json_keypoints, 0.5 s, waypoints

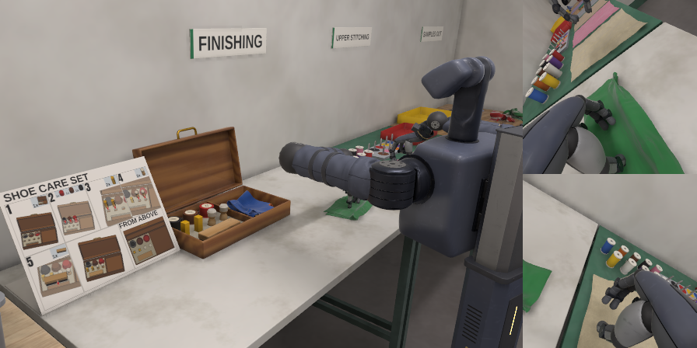R 547 -378 134, 8 9 -99, 99 9 9, 25, tips 15 27 124, 24 67 125, 6 67 125, -10 40 66, -22 39 59. L 526 -125 15, 1 0 -100, -40 91 -1, 45, tips 15 -17 124, 24 -77 125, 7 -77 125, -10 -40 66, -21 -39 60. Base. Camera -630 1065 680, 79 -52 -33, -55 -84 3
{"right": {"points": [537.6, -389.7, 253.1, 524.7, -380.5, 132.0, 569.0, -376.5, 135.9], "thumb": [14.8, 27.2, 124.1], "index": [23.9, 66.8, 125.2], "middle": [6.1, 66.8, 125.1], "ring": [-10.1, 39.9, 65.8], "little": [-21.6, 38.6, 59.4]}, "left": {"points": [525.5, -125.1, 135.3, 513.2, -95.8, 15.1, 539.4, -155.2, 15.5], "thumb": [14.8, -16.8, 124.2], "index": [23.7, -76.8, 124.6], "middle": [6.7, -76.6, 124.9], "ring": [-9.8, -40.4, 66.3], "little": [-21.5, -39.0, 59.5]}, "base": [0.0, 0.0, 0.000]}

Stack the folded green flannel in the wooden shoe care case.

{"right": {"points": [538.3, -390.0, 252.6, 525.4, -380.7, 131.6, 569.7, -376.8, 135.4], "thumb": [14.6, 26.7, 124.5], "index": [23.9, 66.6, 125.2], "middle": [6.6, 67.1, 125.8], "ring": [-10.3, 40.0, 65.7], "little": [-21.0, 38.7, 58.7]}, "left": {"points": [525.7, -125.0, 131.6, 516.2, -102.3, 11.4, 536.6, -148.6, 11.7], "thumb": [14.6, -23.1, 124.3], "index": [23.7, -69.7, 125.4], "middle": [6.7, -69.1, 125.0], "ring": [-9.8, -40.6, 65.8], "little": [-20.8, -38.8, 59.2]}, "base": [0.0, 0.0, -0.001]}
